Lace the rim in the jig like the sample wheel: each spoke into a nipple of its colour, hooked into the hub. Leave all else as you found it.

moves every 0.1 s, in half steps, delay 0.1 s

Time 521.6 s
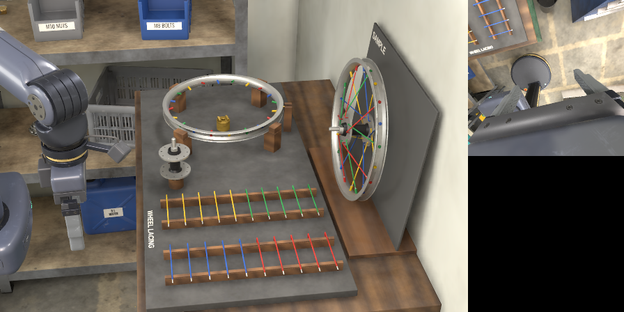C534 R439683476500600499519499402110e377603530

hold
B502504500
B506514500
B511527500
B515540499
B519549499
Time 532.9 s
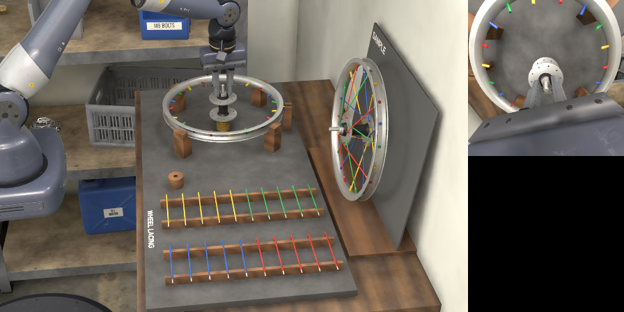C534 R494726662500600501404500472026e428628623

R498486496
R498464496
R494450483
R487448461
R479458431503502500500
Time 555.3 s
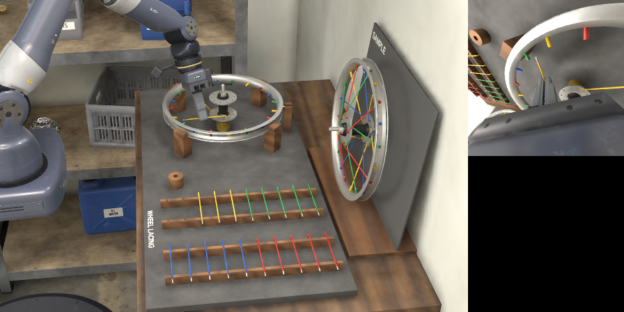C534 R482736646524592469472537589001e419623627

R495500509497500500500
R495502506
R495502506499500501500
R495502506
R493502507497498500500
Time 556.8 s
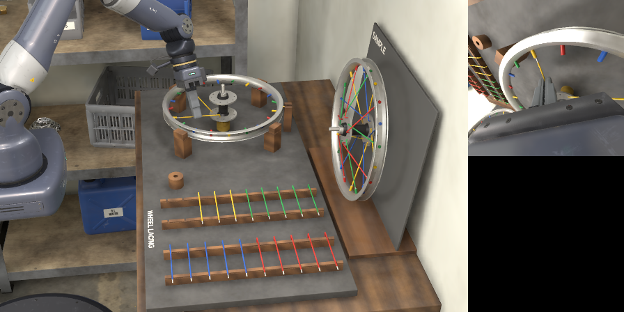C534 R477738651523590463471543585001e418625632

R493498496
R493500496499500501500
R494500495
R496500496500500503500
R497500497
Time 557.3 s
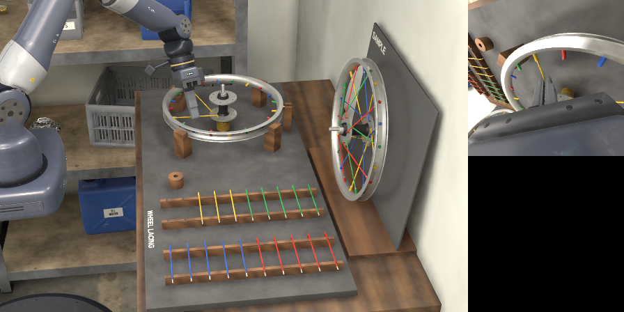C534 R476738651522590462470543585001e418625632

R499500499500500503500
hold
R500500497500500503500
R500500497
R500500497499500501500
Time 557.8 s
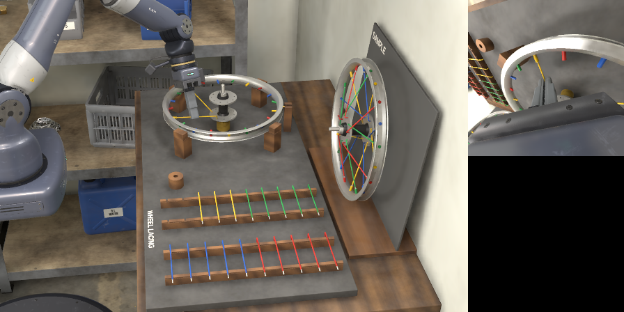C534 R476738651520590462469543585001e418625632

R499502499499500504500
R499502499497500506500
R500502497497500506500
R500500497499500504500
hold
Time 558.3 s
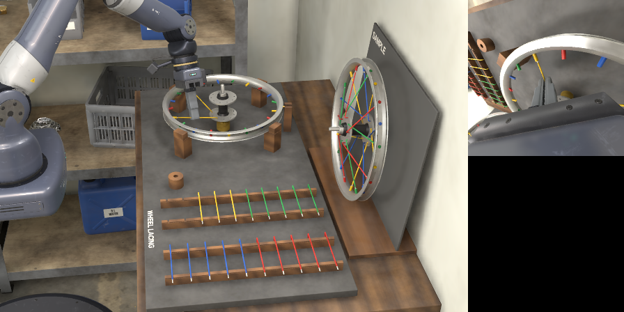C534 R476739651516590460467543584001e420627633

hold
R499500499500500500513
hold
hold
hold
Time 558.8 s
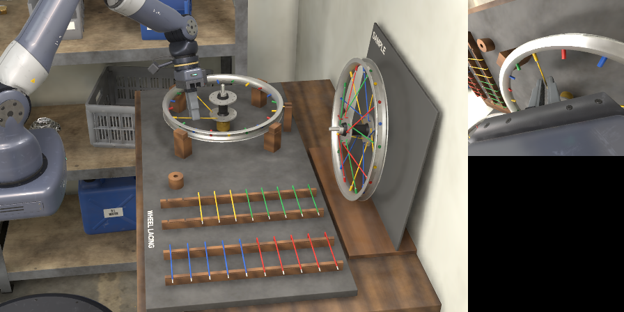C534 R476739651516590460467543584014e420627633

R500494497
R500476494501504499500
R500458489504510496500
R500452473508526488500
R501456457514546483500
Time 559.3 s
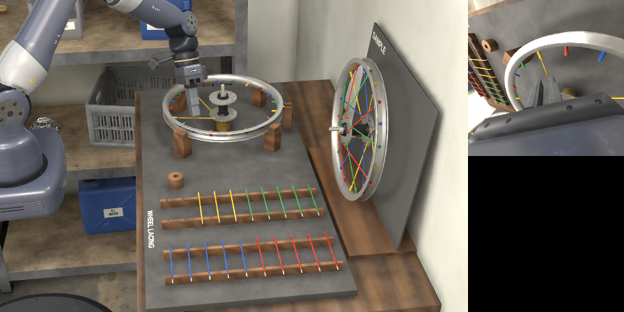C534 R476734650516591461470542586014e418625631

R502470445516566477500
R503480438520580472500
R503490438522586471500
R505494439522590471500
R505500445520590475500
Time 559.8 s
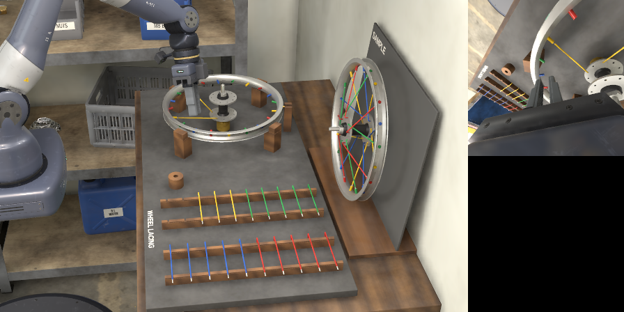C534 R477727634513594468544523587014e414616617

R504502446519590477500
R502504448519590477500
R502504450519590477500
R502504450519592479500
R504506452518592481500
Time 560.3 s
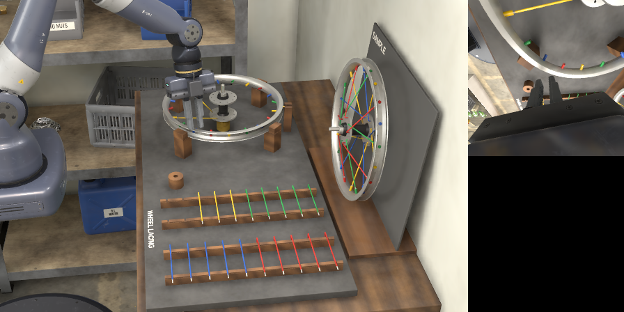C534 R478728620510597476597495523014e414614608

R504508452516592482500
R504508452516592485500
R501508452517594488500
R503508453517594488500
R504508452515594490500
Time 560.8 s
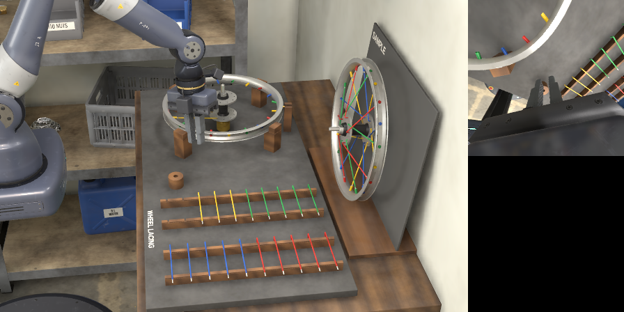C534 R479730608507598484583485446014e416613602

R504508452514592491500
R504508452512594492500
R501510452513594495500
R502510450514594497500
R504510449513596498500
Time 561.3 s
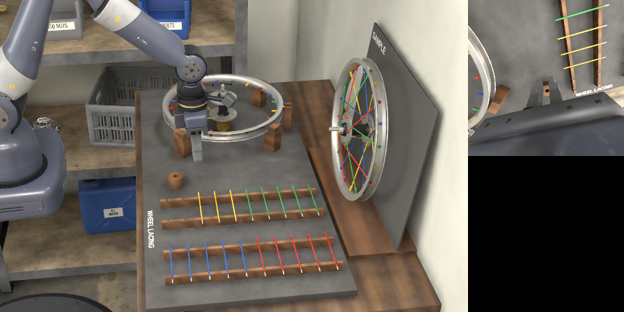C534 R480733595504600492508492401014e418614595

R505510447511594500500
R504510446510594501500
R502512442511594502500
R503514440510592504500
R505516442509584505500
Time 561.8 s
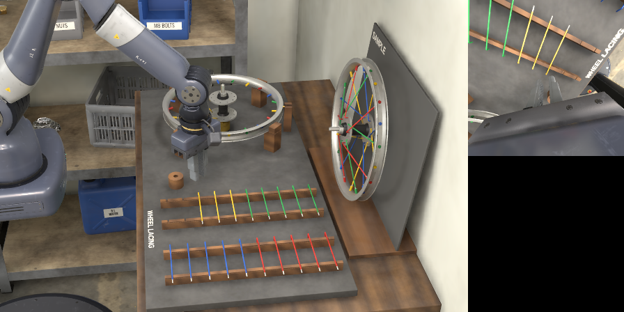C534 R482736579501600502421503439014e422617584

R504518449506572505500
R503524462504552504500
R500528473503534503500
R501518484501516501500
hold
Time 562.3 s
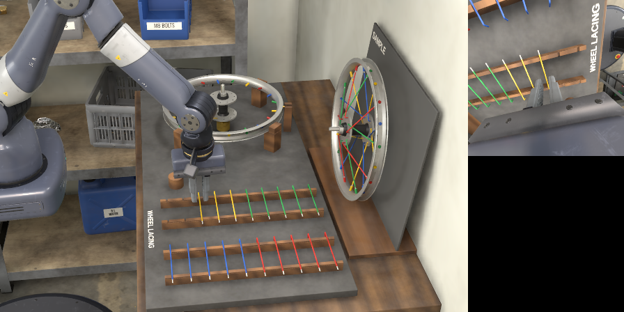C534 R483743568500600507401501486014e427621577

hold
hold
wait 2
R499500501
R497500503
hold
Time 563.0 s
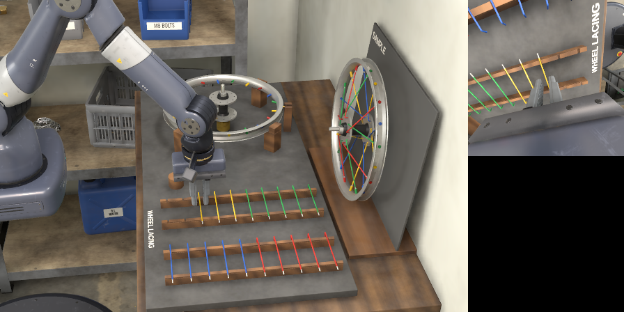C534 R483743568500600507401501486014e427621577

hold
hold
R501512499
R501524499
R499526499
R499518499
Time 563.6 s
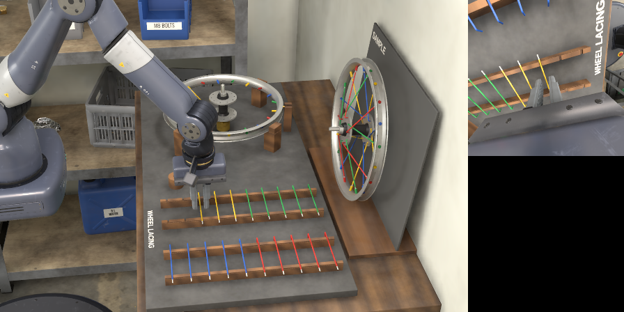C534 R483746568500600507401501486014e429623577

R499510499
hold
hold
hold
R499498501500502500486
hold
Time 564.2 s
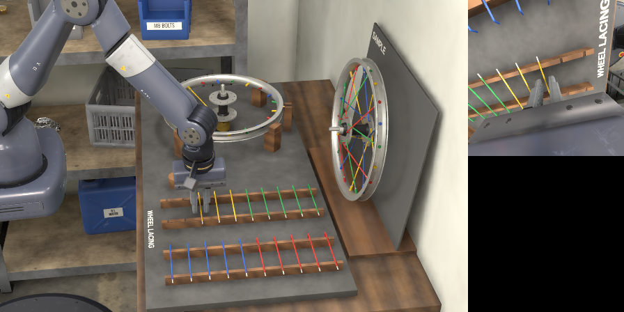C534 R483748568500600507401501487012e430624576

R500498500500500500500
R499500499
R497490500
R499474501
R499462513500494500500
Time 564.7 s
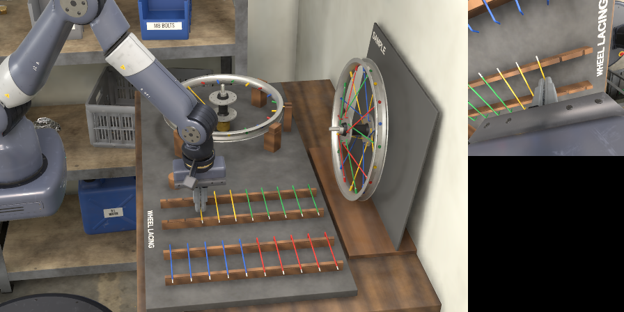C534 R483747568500600507401501487001e430624577

R503462532499486499500
R504464561499472499500
R506464588500458497500
R507464604498446496500
R508462611498438496500
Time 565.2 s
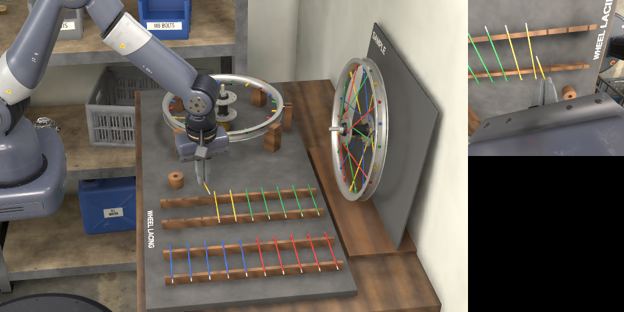C534 R484737583500600506407502462001e425619584

R508462611497434497500
R508460609497430497500
R508458611499426499500
R510456610500426497500
R508456609500426497500
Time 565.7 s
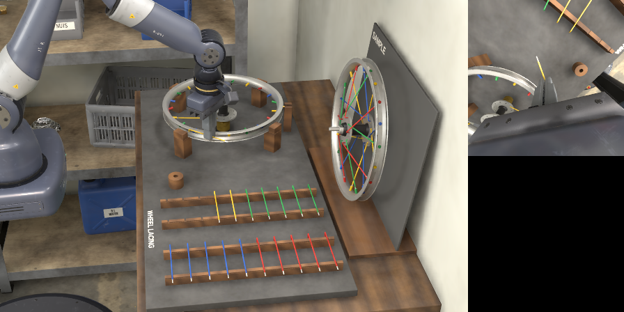C534 R487726614499600502450502413001e421616599

R507456610499422499500
R508462609497422500500
R510464610499424501500
R510470613500424500500
R510476616500424500500
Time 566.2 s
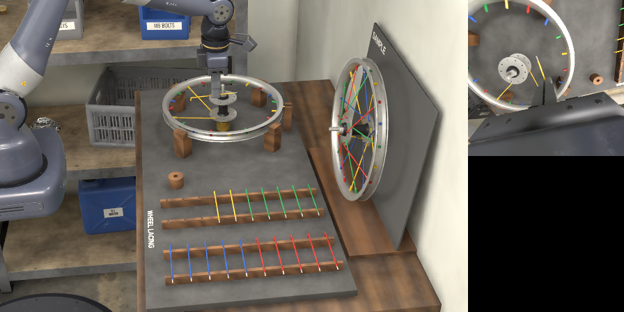C534 R490715645499600499521500402001e421619612

R508490614499430501500
R508506611499436501500
R508526600500444500500
R506546582500458500500
R505562559500472500500
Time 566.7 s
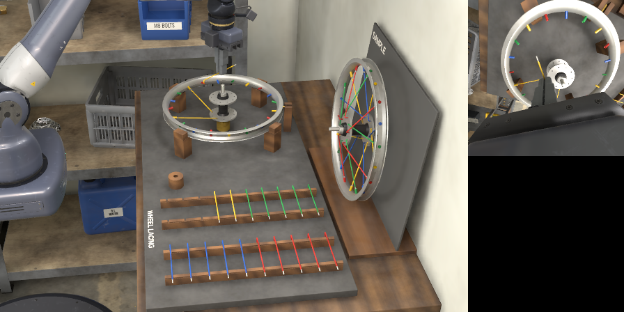C534 R493719677499600496575499434001e428633632

R504572537500484500500
R504568520503490500500
R502550507
R499530501
hold
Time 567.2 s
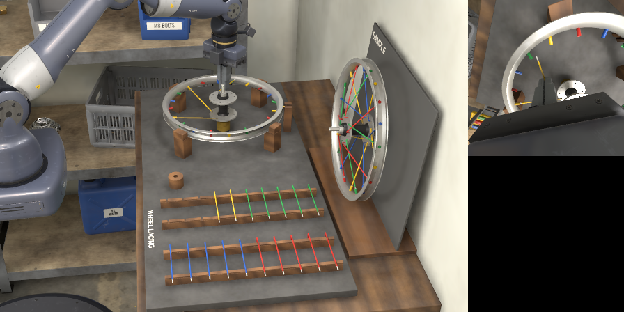C534 R494734683499600497580499441001e432642637

R497500497500500500500
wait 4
R498496496
hold
R498496496
R498498496
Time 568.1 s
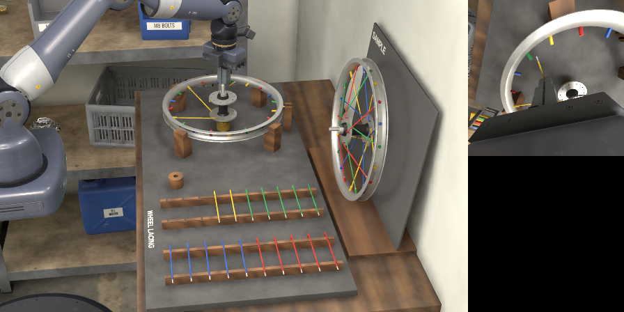C534 R494735683499600497580499441001e432642637

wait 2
R501498496
R507500493
R508502491
R507502493501500499500
R507502493
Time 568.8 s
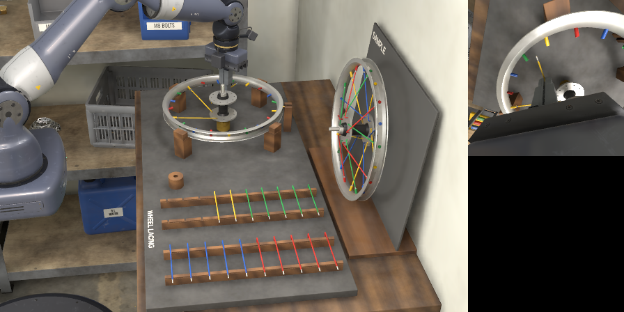C534 R495736681499600497580499441001e433643637

R508502491
R510502493
R508502494501500499500
R507502495
R507500493
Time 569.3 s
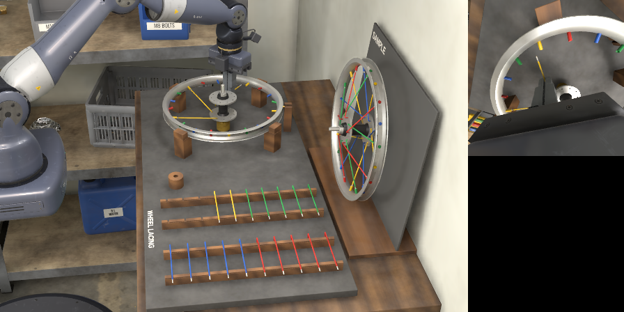C534 R498737680499600498580499441001e435644636

R508500494501500499500
R508502494
R508502497501500499500
R507500498
R504498501501500499500
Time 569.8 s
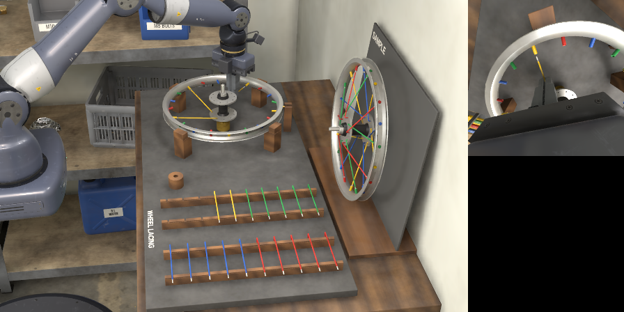C534 R500738680500600498580499441001e436645636

R501498501
R501498501
R503498503501500499500
R502498504
R502498504503500500500
